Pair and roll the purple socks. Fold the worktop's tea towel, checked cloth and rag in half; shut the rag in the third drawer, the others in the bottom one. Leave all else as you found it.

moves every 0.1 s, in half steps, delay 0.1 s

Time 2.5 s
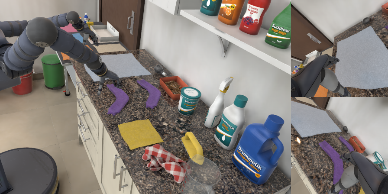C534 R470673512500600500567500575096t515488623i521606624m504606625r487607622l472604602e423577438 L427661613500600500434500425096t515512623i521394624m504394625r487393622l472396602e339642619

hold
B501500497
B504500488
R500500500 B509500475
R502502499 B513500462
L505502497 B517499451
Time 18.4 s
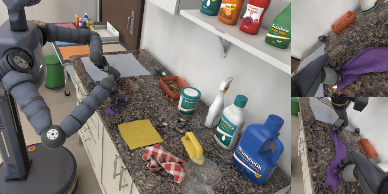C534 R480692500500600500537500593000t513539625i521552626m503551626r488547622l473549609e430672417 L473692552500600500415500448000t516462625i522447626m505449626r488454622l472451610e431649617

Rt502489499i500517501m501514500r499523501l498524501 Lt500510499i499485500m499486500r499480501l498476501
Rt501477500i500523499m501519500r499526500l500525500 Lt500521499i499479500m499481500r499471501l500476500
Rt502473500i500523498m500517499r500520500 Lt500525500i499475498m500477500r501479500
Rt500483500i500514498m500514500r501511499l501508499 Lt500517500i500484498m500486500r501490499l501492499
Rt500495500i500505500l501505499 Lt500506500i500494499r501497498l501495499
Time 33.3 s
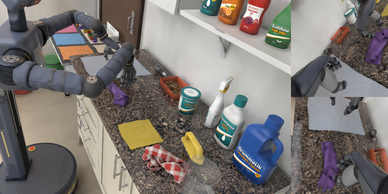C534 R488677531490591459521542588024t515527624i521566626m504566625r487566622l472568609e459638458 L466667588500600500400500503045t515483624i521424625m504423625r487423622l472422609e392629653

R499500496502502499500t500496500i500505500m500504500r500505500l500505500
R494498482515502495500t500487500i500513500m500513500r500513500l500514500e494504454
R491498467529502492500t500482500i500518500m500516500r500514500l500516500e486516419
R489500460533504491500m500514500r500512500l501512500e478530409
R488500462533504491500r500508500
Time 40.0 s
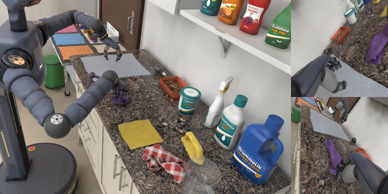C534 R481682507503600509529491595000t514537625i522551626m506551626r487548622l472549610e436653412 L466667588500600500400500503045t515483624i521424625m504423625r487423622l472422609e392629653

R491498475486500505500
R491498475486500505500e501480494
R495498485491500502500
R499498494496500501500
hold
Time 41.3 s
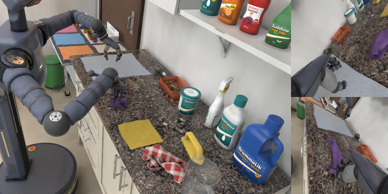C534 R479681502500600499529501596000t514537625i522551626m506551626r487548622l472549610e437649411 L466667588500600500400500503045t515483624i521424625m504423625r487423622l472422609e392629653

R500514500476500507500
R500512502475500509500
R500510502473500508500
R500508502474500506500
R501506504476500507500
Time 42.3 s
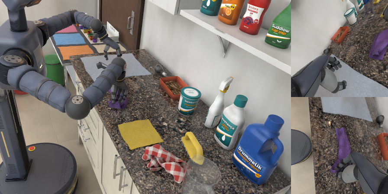C534 R479686503486589456526546585000t514537625i522550626m506551626r487547622l472549610e451644430 L466667588500600500400500503045t515483624i521424625m504423625r487423622l472422609e392629653

R506504520474500506500
R506506520474500506500
R506506520476498507500
R506508520476500507500
R505508522476500507500e514478563
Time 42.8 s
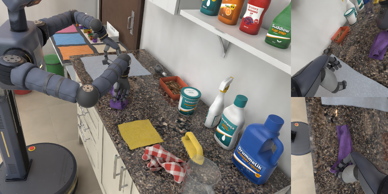C534 R481686507481575437522566572000t514537625i522550626m506551626r487547622l472549610e457641446 L466667588500600500400500503045t515483624i521424625m504423625r487423622l472422609e392629653

R505508522476500507500e512464562
R507510524476500507500e509468568
R507512524478500507500e506476571
R505506515486500505500e501486541
Re501492515
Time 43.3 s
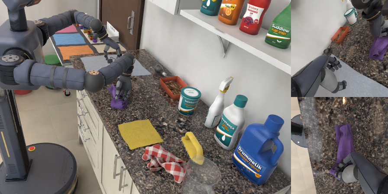C534 R482688513476558422517581555000t514537625i522550626m506551626r487547622l472549610e459635464 L466667588500600500400500503045t515483624i521424625m504423625r487423622l472422609e392628653

hold
R499500498
hold
hold
hold
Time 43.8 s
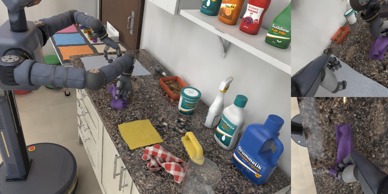C534 R482688513476558422517582555000t514537625i522550626m506551626r487547622l472549610e459634466 L466667588500600500400500503045t515483624i521424625m504423625r487423622l472422609e392629653

R501502504
R502502509
R503502513
R503504513
R504504511
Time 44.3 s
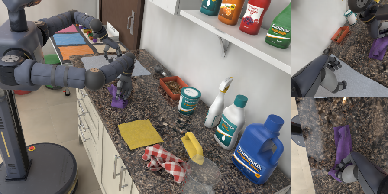C534 R483689515476558422517582555000t514537625i522550626m506551626r487547622l472549610e459634468 L466667588500600500400500503045t515483624i521424625m504423625r487423622l472422609e392629653

R504502511
hold
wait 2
Ri497478489
R500498500t504531486i498483492m498492495r500502500l500503500
Rt502513495i499499499m498502499r500507500l499508500
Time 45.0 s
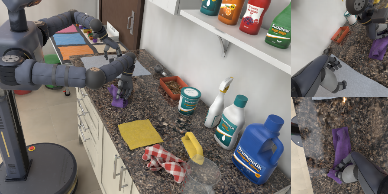C534 R483689517476558422517582555000t514537625i521551626m506551626r487548622l472549610e459634470 L466667588500600500400500503045t515483624i521424625m504423625r487423622l472422609e392629653

R500496502t501497499i500511501m498510500r500511500l499514500
R500496502t502493500i501509499m500511500r500516501l500511500
R500496502t502490501i501511499m500510500r500510500
R502494509502500499500t501494501i500506499m500505500l501504500
R505494515507500497500t500498500i500503500m500502500
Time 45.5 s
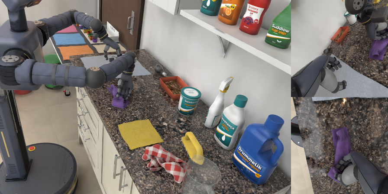C534 R484688518476558422517581556018t515530624i521563625m504563625r487563622l472563610e459634471 L466667588500600500400500503045t515483624i521424625m504423625r487423622l472422609e392629653

R507494522511498496500
R509494525515498495500i500499500m500499500
R507494522518500494500
R504492517520500494500
R502490511520500494500
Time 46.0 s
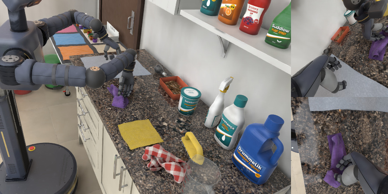C534 R485687524480570431520572567017t515531624i521563625m504563625r487563622l473565610e459634469 L466667588500600500400500503045t515483624i521424625m504423625r487423622l472422609e392629653

R501488504520500494500
R500484500522498495500
R500480500524498493500
R500476498527498492500
R499474498529496492500
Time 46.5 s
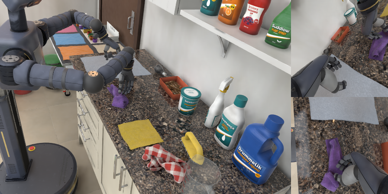C534 R486683525485584447523555581017t515531624i521563625m504563625r487563622l473565610e459634458 L466667588500600500400500503045t515483624i521424625m504423625r487423622l472422609e392629653

R499472496529494492500
R499472496529496492500
R499480498517498496500
hold
hold
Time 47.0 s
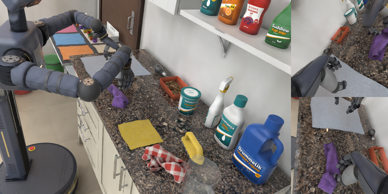C534 R486678525491593464522537590017t515531624i521563625m504563625r487563622l473565610e458635448 L466667588500600500400500503045t515483624i521424625m504423625r487423622l472422609e392629653

R500502500500500500500
hold
R500500498
R500500498502500500500t500495500i500505500m500505500r500505500l500506500
R499500487513502497500t500487500i500513500m500514500r501510500l501511500e492502465
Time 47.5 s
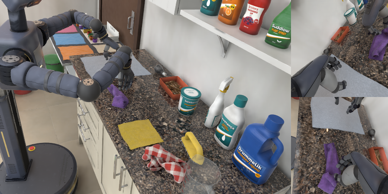C534 R486678525491593464522537590019t515530624i521563625m504563625r487564622l472566610e458635448 L466667588500600500400500503045t515483624i521424625m504423625r487423622l472422609e392629653

R498500473524502493500t500479500i500521500m500517500r500517500l500520500
R496498464529504492500t500475500i500525500m500521500r500522500l499521499
R496496466529504492500m500518500l500516498
R497498470526504494500r500513499
R498500475524502493500l500505498
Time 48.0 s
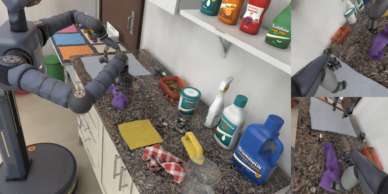C534 R485678518497599487527513595074t515502624i521592625m504590625r487589622l473591608e451640430 L466667588500600500400500503045t515483624i521424625m504423625r487423622l472422609e392629653

R497500477522502495500l500503499
R497500477519502496500
R498500481517502496500
R497500485513502497500
R498500491509500498500
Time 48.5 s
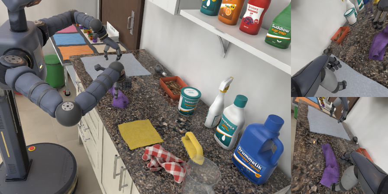C534 R485678514502600504529495596076t515501624i521592625m504592625r487593621l472594607e444645419 L466667588500600500400500503045t515483624i521424625m504423625r487423622l472422609e392629653

R499504496507500497500
R500510498
R499514496504500499500
R499522498
R499530498504500499500
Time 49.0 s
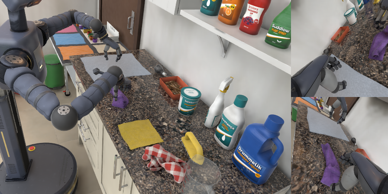C534 R485681513503600509529491595076t515501624i521592625m504592625r487593621l472594607e441648416 L466667588500600500400500503045t515483624i521424625m504423625r487423622l472422609e392629653

R500534500
R500538500
R500542500
R498542500
R500526498
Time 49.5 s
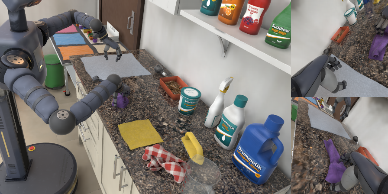C534 R485690513503599510529489595076t515501624i521592625m504592625r487593621l472594607e440651415 L466667588500600500400500503045t515483624i521424625m504423625r487423622l472422609e392629653

R500508498
hold
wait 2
R501500502502500500500t500505500i500495500m500496500r500495500l500497501
R501500504t500513500i500487500m500488500r500487500l500489502
R501500506502500499500t500513500i500487500m500488500r500487500
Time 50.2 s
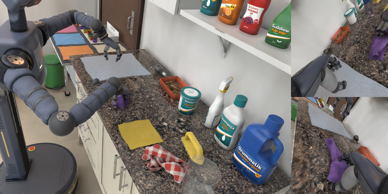C534 R485692513503599511529489595072t515503624i521590625m504590625r487590621l473592608e439653415 L466667588500600500400500503045t515483624i521424625m504423625r487423622l472422609e392629653

R501500506t500512500i500487500m500488500r500488500l500487500
R501500506500500500500t500510500i500488500m500488500r500488500l500489500
R501500506t500510500i500488500m500488500r500488500l500489500
R503498507496500501500t500509500i500488500m500488500r500488500l500488500
R503496507491498502500t500510500i500493500r500493500l500490500
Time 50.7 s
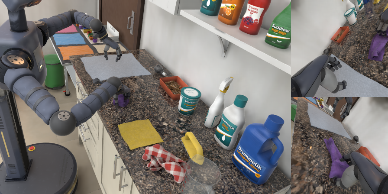C534 R485692515503599510529489595031t515522624i521568625m504568625r487568621l472571609e440653417 L466667588500600500400500503045t515483624i521424625m504423625r487423622l472422609e392629653

R502496509487496503500t500510500i500495500m500495500r500495500l500495500
R502496509485496505500t500504499i500497499m500498499r500494500l500494500
R503496507483498504500t502517495i499489497m500493498r500493500l500494500e524476528
R503496507483498504500t503527488i499482494m500490496r500493500l500493500
R503496507485498505500t503527489m500490497
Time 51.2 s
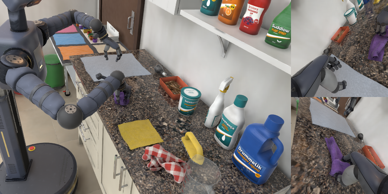C534 R486691516499600496526504596006t516538622i521557624m504559624r487558622l472560609e446649424 L466667588500600500400500503045t515483624i521424625m504423625r487423622l472422609e392628653

R500498508485496505500t502519492r500497500l500497500
R501498506485496505500t502514494i500489496m500496499r500498500
R501496506485496505500t501511496i500490497m500496499r500497500l500498500
R503496507485498503500t501507498i500492498m500497500l500498500
R503496507485498503500t500503499i499494499m500498500r500498500l500498500
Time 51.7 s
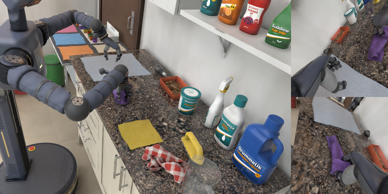C534 R486690517496598482523518596005t516538622i522557624m504557624r487554622l472556609e451645431 L466667588500600500400500503045t515483624i521424625m504423625r487423622l472422609e392629653

R501498506485498505500t500502500i499495499m501498500r500498500l501498500
R501498506483496504500t499501500i499496499r500498500l501498500
R501496506483496502500t499500501i500498500m500499501
R501496506485496503500t500500501
R501498504491498502500r500499500l500499500
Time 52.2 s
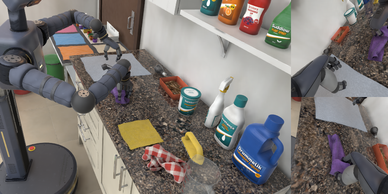C534 R486690519494595469520532593007t515534624i521556625m504556625r487552622l473554609e454643438 L466667588500600500400500503045t515483624i521424625m504423625r487423622l472422609e392629653

Rt500501500i500498500m500499500r500498500l500498500
Rm500498500
Rr500498500l500498500
Ri500498500
hold
R500500500498500500500r500499500l500499500
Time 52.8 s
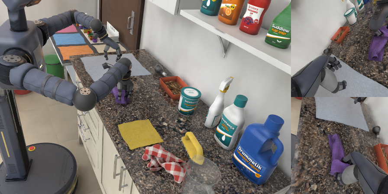C534 R487690519493594467519534592007t515533624i521556626m504555626r487550622l473551609e455642440 L466667588500600500400500503045t515483624i521424625m504423625r487423622l472422609e392629653

R499498504491496502500i500497500
R500496508483492504500r500499500
R501496513479488503500i500497499m500499500
R501496515477488503500m500498500r500499500l500499500
R499498512477488503500t500503500
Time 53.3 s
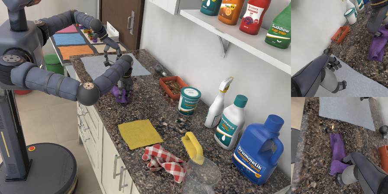C534 R487689520494588453511548587007t515533624i521554626m504554626r487549622l472550609e458639450 L466667588500600500400500503045t515483624i521424625m504423625r487423622l472422609e392629653

R497498512479488501500
R497500512479488501500
R497500512479486501500r500499500l500499500
R497500514480486499500t500504499i500497499m500498499
R497502514480486499500
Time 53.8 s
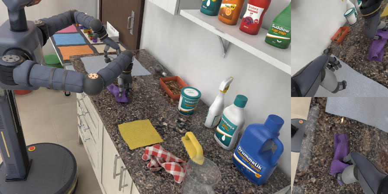C534 R486688523499577436501564577006t515533625i521554626m504554626r487548622l472549610e459636463 L466667588500600500400500503045t515483624i521424625m504423625r487423622l472422609e392629653

R495504513480484499500
R495504513482484498500
R495504513482484498500
R495504513482484498500
R493504513480484497500
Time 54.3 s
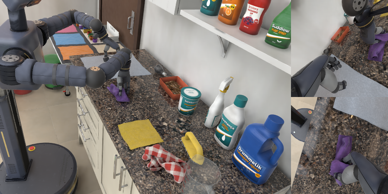C534 R486689526509566425492576565006t516533625i522554626m504553626r487547622l472549609e459634472 L466667588500600500400500503045t515483624i521424625m504423625r487423622l472422609e392629653

R492504515482484496500
R496504509490490498500
hold
hold
R499500498500500500500
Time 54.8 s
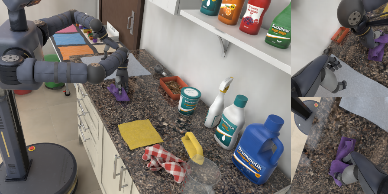C534 R485689528517558420488582556006t516533625i522554626m504553626r487547622l472549609e458634480 L466667588500600500400500503045t515483624i521424625m504423625r487423622l472422609e392629653

hold
hold
hold
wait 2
R500500500
hold
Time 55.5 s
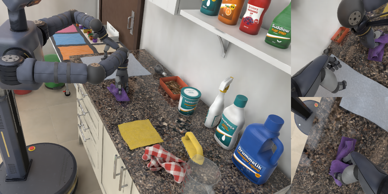C534 R485689528517558420488582556006t516533625i522554626m504553626r487547622l472549609e458634479 L466667588500600500400500503045t515483624i521424625m504423625r487423622l472422609e392629653

hold
R500500500
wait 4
R500498500
R500496500t499501499i499501500m500502500r500504500l499504500
R500494500502500500500t499496499i499508500m500509500r499514501l498511501
R500494500504500501500t499492499i499515500m501511499r500517500l500521500
R500494498506500501500t500491500i500515500m501512500r500517500e502492490
R500494498506500501500t500494500i500509500m500510500r501510499l501511499e502490490
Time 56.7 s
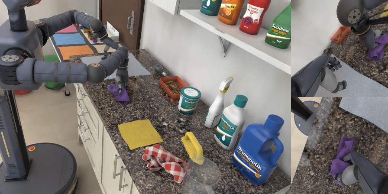C534 R485688528517559421488581558020t515528624i521564626m504562625r487561622l471563610e458633478 L466667588500600500400500503045t515483624i521424625m504423625r487423622l472422609e392628653

R498494500506500501500r501507499l501506499
R498494501508500502500
R498494510512498503500r500502500
R496496518516498504500
R493494523519498505500
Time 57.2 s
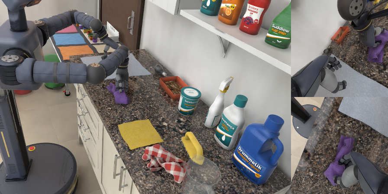C534 R485687529517565425486576563031t515524624i521570626m504570625r488570621l472572609e459632476 L466667588500600500400500503045t515483624i521424625m504423625r487423622l472422609e392629653

R492494525521498505500
R493494523523498505500
R493494519525496506500
R495492511525496506500
R500490502523498505500
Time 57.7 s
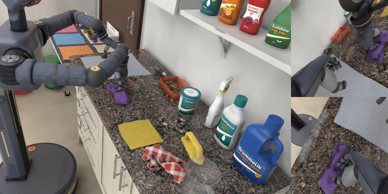C534 R483686536515580442480559578032t515524624i521570626m504570625r487570622l472572609e459635470 L466667588500600500400500503045t515483624i521424625m504423625r487423622l472422609e392629653

R500488498523498507500
R499486498525496508500
R499482496525496508500
R501480496525496506500
R499478496527496508500
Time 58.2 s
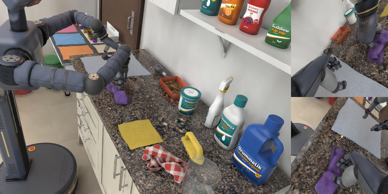C534 R482683536511592462475539589032t515524624i521570626m504570625r487570622l472572609e459639460 L466667588500600500400500503045t515483624i521424625m504423625r487423622l472422609e392629653

R499476496527496508500
R499476494527496508500e495508462
R499476494525496508500
R501484496517498506500
hold
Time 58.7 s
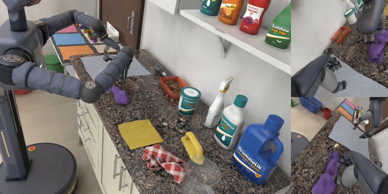C534 R482677536505599484470517594032t515524624i521570626m504570625r487570622l472572609e458641452 L466667588500600500400500503045t515483624i521424625m504423625r487423622l472422609e392628653

hold
hold
Rt504502500i500505500m500501500
Rt528515498i501518500m500513503r500505501l500501500
Rt548535485i503546492m500541502r498525502l497510500
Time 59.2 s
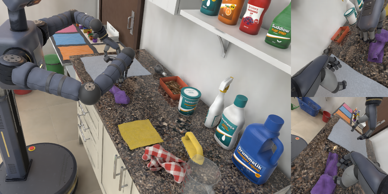C534 R482677536504599487469514594032t517524624i521572626m504571625r487571622l472572609e458642451 L466667588500600500400500503045t515483624i521424625m504423625r487423622l472422609e392628653

Rt548553469i505562478m500560493r497545496l492528494
Rt522561456i504550476m501567475r496558483l490538486
Rt495551461i503526483r497545479l492535481
Rt486531475i501509492l495524482
Rt490513490i501506493m500507492r499511491
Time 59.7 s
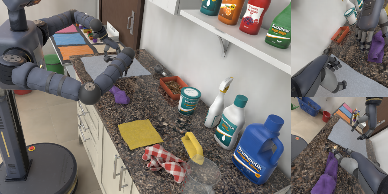C534 R482677536504599487469514594032t564596579i526638603m504649607r483634607l462613594e458642451 L466667588500600500400500503045t515483624i521424625m504423625r487423622l472422609e392628653

Rt495504497m500503497r500506494l499506494
R500502484506500501500r500505496l499503497
R505504454516500504500t498500501i500502498r500504496
R508506430523502507500
R510510424523504507500
